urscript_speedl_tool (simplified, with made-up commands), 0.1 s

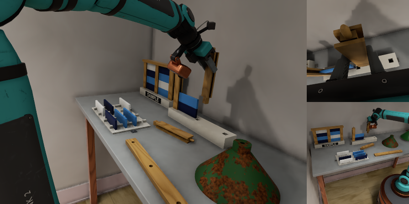R 219 100 781, 63 69 36, 48 2 -88, 34. Base. Camera 371, 1 30 95, 100 -5 0

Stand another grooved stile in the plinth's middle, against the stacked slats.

speedl(in_tool([-0.003, -0.010, 0.005, 0.00, -0.02, -0.03]), a=5)
rq_move(199)
set_base([0.000, 0.000, 0.00])
